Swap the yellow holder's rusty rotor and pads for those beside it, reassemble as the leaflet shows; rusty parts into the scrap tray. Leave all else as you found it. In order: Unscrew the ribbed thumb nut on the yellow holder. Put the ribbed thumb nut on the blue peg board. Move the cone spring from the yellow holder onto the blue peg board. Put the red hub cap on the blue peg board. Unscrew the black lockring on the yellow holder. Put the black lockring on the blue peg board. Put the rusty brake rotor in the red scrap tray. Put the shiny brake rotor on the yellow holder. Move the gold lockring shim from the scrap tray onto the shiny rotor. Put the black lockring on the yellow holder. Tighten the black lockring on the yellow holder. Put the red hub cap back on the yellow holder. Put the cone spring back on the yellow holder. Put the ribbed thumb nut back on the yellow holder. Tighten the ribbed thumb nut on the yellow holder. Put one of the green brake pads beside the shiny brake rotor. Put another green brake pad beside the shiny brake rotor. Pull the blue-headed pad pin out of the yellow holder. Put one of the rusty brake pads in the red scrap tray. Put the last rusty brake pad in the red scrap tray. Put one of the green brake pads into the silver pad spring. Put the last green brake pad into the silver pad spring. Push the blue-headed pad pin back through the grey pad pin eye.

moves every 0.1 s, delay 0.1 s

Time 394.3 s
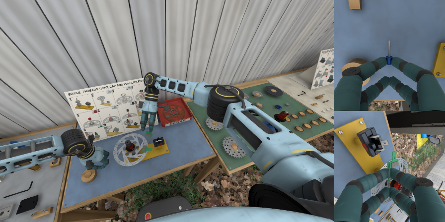C549 R479617326479571433491430429000t519494629i519505630m481505631r481495631e547563313 L425646296500600500595500531004t519510631i519489631m481495630r481505630e380553247

R487519504472549508500 Li498526486
R491522503475541507500 Li498526486
R495521502481527507500 Li498526485
R499519501487514507500 Li498526485
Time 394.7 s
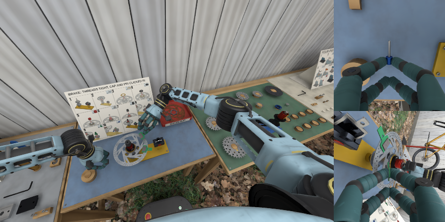C549 R474622328441548435469412463000t519494629i519505630m481505631r481495631e558575311 L425646296500600500595500531004t519510631i519489632m481495630r481505630e379553247

R501518500492505506500 Li498526485
R501516500494502506500 Li498526486
R502513499 Li498526486
R502511499497500503500 Li498526485
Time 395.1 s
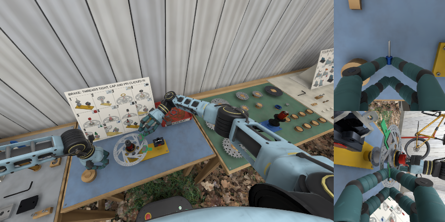C549 R474628328433537435473407474000t519494629i519505630m481505631r481495631e558581308 L425646296500600500595500531004t519510631i519489632m481495630r481505630e380553247

R502508499498500502500 Li498526485
R502507499 Li498526485
R501507499 Li498526486
R502506500 Li498526486
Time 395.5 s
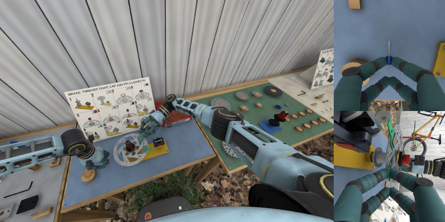C549 R474631328433534435475406476000t519494630i519505630m481505631r481495631e554583307 L425646296500600500595500531004t519510631i519489631m481495630r481505630e380553247

Li498526485
Li498526485
R501500499i499466472 Li498526485
Li498526485
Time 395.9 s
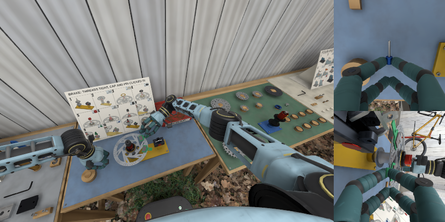C549 R474632328432534435475406477000t519493630i519504629m481505631r481495631e553584307 L425646296500600500595500531004t519510631i519489631m481495630r481505630e380553248

Li498526485
Rt500519489i499473481m500471480r500530479 Li498526485
Rt500507497i500490495m500489495r500511495 Li498526485
Rt500499500i500501500m500501500r500499500 Li498526485
Rt500497500i500503500m500503500r500497500 Li498526485
Rt500495500i500504500m500505500r500495500 Li498526485
Rt500491500i500509501m500508500r500491500 Li498526485
Ri500511501m500508500r500492500 Li498526485
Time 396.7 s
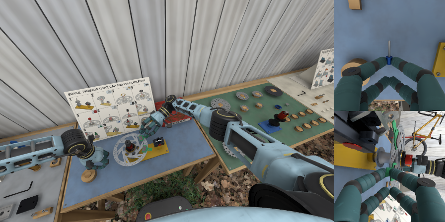C549 R474632328432534435475406476002t519490631i519508630m481508631r481492631e553584307 L425646296500600500595500531004t519510631i519489631m481495630r481505630e380553247

Rt500496500i500507501 Li498526485
Li498526485
Li498526485
Li498526485
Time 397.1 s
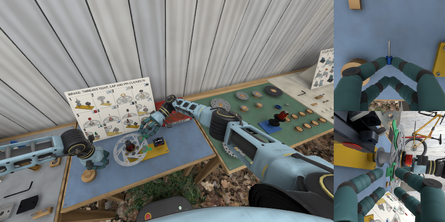C549 R474632328432534435475406476017t519483631i519516631m481516631r481484631e553584307 L425646296500600500595500531004t519510631i519489631m481495630r481505630e380553247

R502499500 Li498526485
R504498502 Li498526485
R508495505 Li498526485
R511490507502499500500 Li498526485
R514481503514494500500 Li498526485
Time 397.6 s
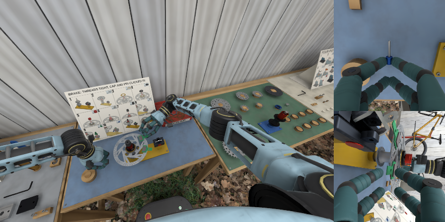C549 R475631330432534435475406476017t519483631i519516631m481516631r481484631e553583307 L425646296500600500595500531004t519510631i519489631m481495630r481505630e380553247

R515473496528489500500 Li498526485
R516468487541484500500 Li498526485
R515467480548481500500 Li498526485
R514470476551479499500 Li498526485
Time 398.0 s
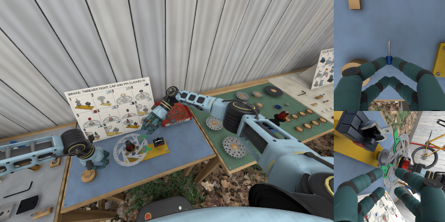C549 R480624329440554441479418446017t519483631i519516631m481516631r481484631e565577310 L425646296500600500595500531004t519510631i519489631m481495630r481505630e380553247

R514475474552478499500 Li498526485
R514483473552478499500 Li498526485
R515490473552478499500 Li498526485
R515498472552478499500 Li498526485
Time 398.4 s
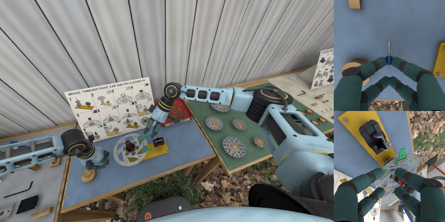C549 R484618322453583469495463407017t519483631i519516631m481516631r481484631e580564311 L425646296500600500595500531004t519510631i519489631m481495630r481505630e380553247

R515503472552478500500 Li498526485
R516510472552478500500 Li498526485
R515512473550479500500e511498495 Li498526485
R510509479536485501500e506501497 Li498526485
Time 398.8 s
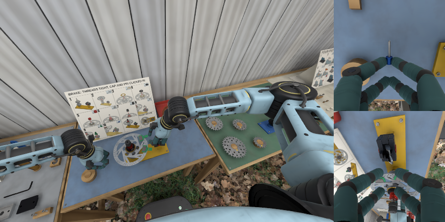C549 R489620315457590510519519404017t519483631i519516631m481516631r481484631e588557309 L425646296500600500595500531004t519510631i519489631m481495630r481505630e380553248

Re502501499 Li498526485
Li498526485
R500500498503499500500 Li498526485
Li498526485
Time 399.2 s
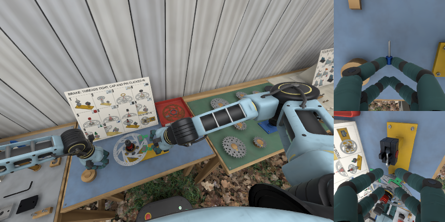C549 R491621311455585527528542413017t519483631i519516631m481516631r481484631e589557308 L425646296500600500595500531004t519510631i519489631m481495630r481505630e379553248

Li498526485
Li498526485
Li498526485
R500501501499500499500 Li498526485
R499505504496500499500 Li498526485
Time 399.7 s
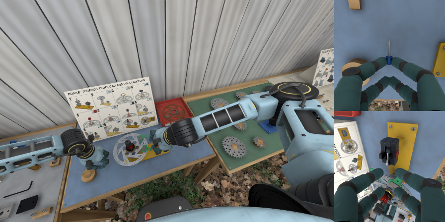C549 R491621311455585527528542414017t519483631i519516631m481516631r481484631e589557309 L425646296500600500595500531004t519510631i519489631m481495630r481505630e379553247

R498508507495500498500 Li498526485
R498509508495500499500 Li498526485
R499509507496500499500 Li498526485
R499508504 Li498526485
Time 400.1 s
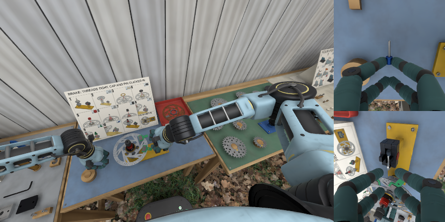C549 R490624313456587524528538412017t519483631i519516631m481516631r481484631e588558309 L425646296500600500595500531004t519510631i519489631m481495630r481505630e379553247

R500506502 Li498526485
Li498526485
Li498526485
Li498526485
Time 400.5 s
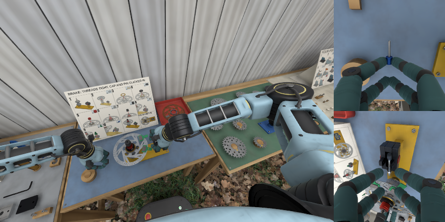C549 R490626314457588522529536411017t519483631i519516631m481516631r481484631e587558309 L425646296500600500595500531004t519510631i519489631m481495630r481505630e379553247

Li498526485
Li498526485
Rt500504501i500496501m500495500r500506500 Li498526485
Li498526485
Rt500504500i500496500m500495500 Li498526485
Rt500506500i500494500m500495500r500506500 Li498526485
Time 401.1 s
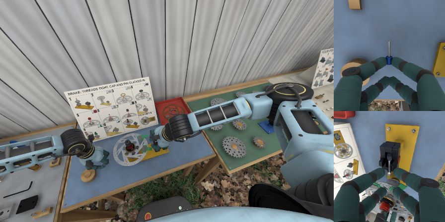C549 R490626314457588522529536411011t519486632i519514631m481513631r481488631e587558309 L425646296500600500595500531004t519510631i519489631m481495630r481505630e379553247

Rt500506500i500494500m500495500r500506500 Li498526485
Rm500495500r500506500 Li498526485
Rt500506500i500494500m500495500 Li498526485
Rt500506497i500491496m500491496r500509496 Li498526485
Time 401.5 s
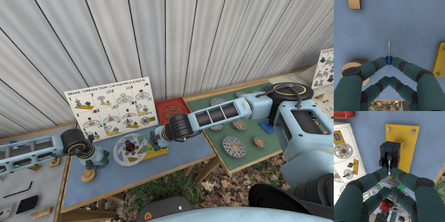C549 R490626314457588522529536411000t519492632i519509632m481508632r481494632e587558309 L425646296500600500595500531004t519510631i519489631m481495630r481505630e379553247

Rt500516491i500476486m500476486r500523486 Li498526485
Rt500524483i500464472m500465473r500535472 Li498526485
R500499499499500499500t500525483i500463470m500464471r500537470 Li498526485
R500499501496500498500i500463470m500464471 Li498526485
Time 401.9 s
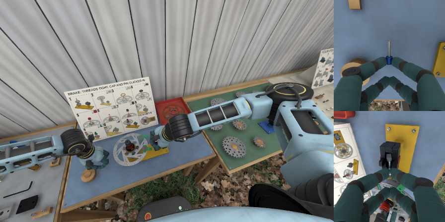C549 R490626314457588522529536411000t519495630i519506631m481505630r481496631e587558309 L425646296500600500595500531004t519510631i519489631m481495630r481505630e379553247

R500498503493500497500t500523485 Li498526485
R500498504489500497500 Li498526485
R499498505487500496500 Li498526485
R498498506485500495500 Li498526485
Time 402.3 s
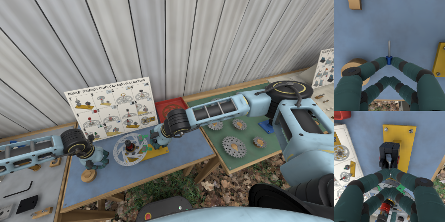C549 R490626315460590514530527409000t519496629i519506631m481505630r481496631e586557310 L425646296500600500595500531004t519510631i519489631m481495630r481505630e380553247

R498498507484500495500 Li498526485
R498498507484500495500 Li498526485
R498498506485500495500 Li498526485
R499499504488500497500 Li498526485
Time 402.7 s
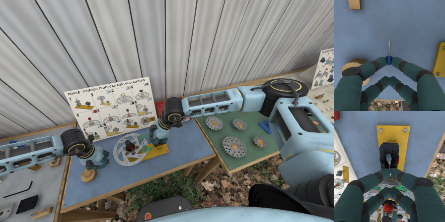C549 R489625317465594498531510405000t519496629i519507631m481505630r481496631e583557311 L425646296500600500595500531004t519510631i519489631m481495630r481505630e380553247

R499499502492500498500 Li498526485
Li498526485
Li498526485
Li498526485
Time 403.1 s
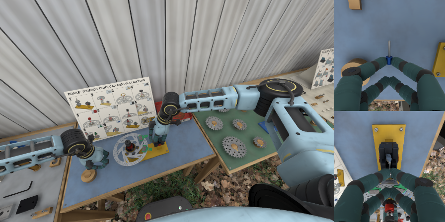C549 R489625318467594489531500405000t519496629i519507631m481505630r481496631e581557312 L425646296500600500595500531004t519510631i519489631m481495630r481505630e380553247

Rt500522486i500463469 Li498526485
Li498526485
Li498526485
Li498526485
R502500500 Li498526485
Li498526485
R502501500499500499500 Li498526485
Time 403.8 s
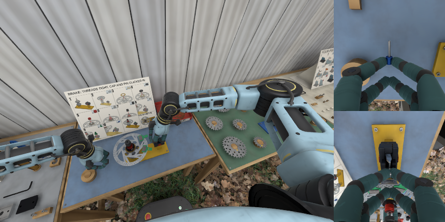C549 R489625318467594489531500405000t519496629i519506631m481505630r481496631e581557312 L425646296500600500595500531004t519510631i519489631m481495630r481505630e380553247

R501501500498500499500 Li498526485
R501502500496500499500 Li498526485
R500502500496500499500 Li498526485
R501502499496500499500 Li498526485
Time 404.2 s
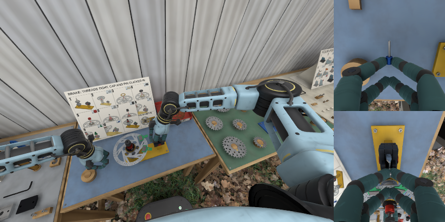C549 R489626318468594488531498405000t519496629i519506631m481505630r481496631e580558312 L425646296500600500595500531004t519510631i519489631m481495630r481505630e380553247

R501502499 Li498526485
Li498526485
Li498526485
Li498526485
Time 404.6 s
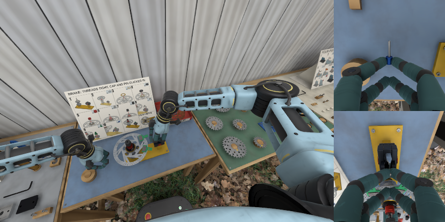C549 R489626318469594484531494405000t518496629i519506631m481505630r481496631e580558312 L425646296500600500595500531004t519510631i519489631m481495630r481505630e380553247

Rt500522487i500462468 Li498526485
Li498526485
Li498526485
Li498526485
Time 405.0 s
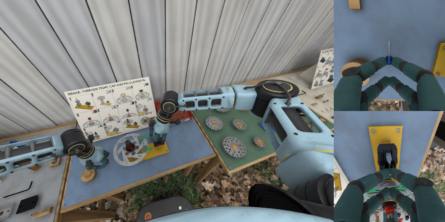C549 R489626318469594484531494405000t518496630i519506631m481505630r481496631e580558312 L425646296500600500595500531004t519510631i519489631m481495630r481505630e380553247

Li498526485
R500499498500499500500 Li498526485
R499499498500498500500 Li498526485
R498499498499497500500 Li498526485
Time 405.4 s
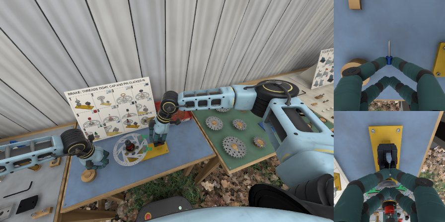C549 R489626318469594484531494405000t518495630i519506631m481505630r481496631e580558312 L425646296500600500595500531004t519510631i519489631m481495630r481505630e380553247

R497499498499497501500 Li498526485
R499500498498497504500 Li498526485
R502500499497497506500e508503497 Li498526485
R504499500497498508500 Li498526485
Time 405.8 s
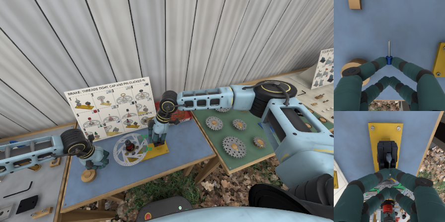C549 R488626317468593481534493406000t518495630i519506631m481505630r481496631e579559312 L425646296500600500595500531004t519510631i519489631m481495630r481505630e380553247

R505499501496499509500 Li497526485
R505500501497499508500 Li497526485
R504500501497499507500 Li497526485
Li497526485
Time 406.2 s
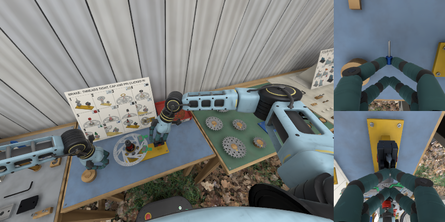C549 R489627318460589477537493407000t518495630i519506631m481505630r481496631e583561311 L425646296500600500595500531004t519510631i519489631m481495630r481505630e380553248

Li497526485
Li497526485
Li497526485
Li497526485
Li497526485
Rt500512494i500478486m500480488r500521487 Li497526485
Rt500501500i500501500m500499500r500499500 Li497526485
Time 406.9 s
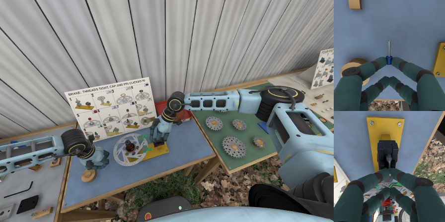C549 R489626318458587476537493408000t518495630i519506631m481505630r481496631e584562310 L425646296500600500595500531004t519510631i519489631m481495630r481505630e380553248

Rt500498500i500502500m500502500r500498500 Li497526485
Rt500496500i500504500m500504500r500496500 Li497526485
Rt500490500i500509500m500509500r500490500 Li497526485
Rt500487501i500510500m500509500 Li497526485
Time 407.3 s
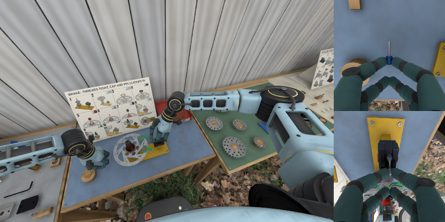C549 R489626318458587476537493408000t518493630i519509631m481508631r481493631e584562310 L425646296500600500595500531004t519510631i519489631m481495630r481505630e380553248

Rt500486501r500492500 Li497526485
Rt500488502i500503500 Li497526485
Rt500494501 Li497526485
Rt500502500 Li497526485
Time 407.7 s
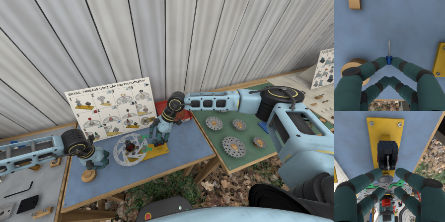C549 R489627318458587476537493408022t518480631i519518631m481516631r481484631e584562310 L425646296500600500595500531004t519510631i519489631m481495630r481505630e380553248

Rt500504500 Li497526485
Rt500504500 Li497526485
Li497526485
Li497526485
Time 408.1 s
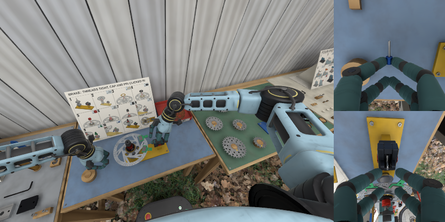C549 R489627318458587476537493408020t518482631i519517631m481517631r481483631e584562310 L425646296500600500595500531004t519510631i519489631m481495630r481505630e380553248

R501499499 Li497526485
R501498499 Li497526485
R501497499 Li497526485
R501495499 Li497526485
R501492499 Li497526485
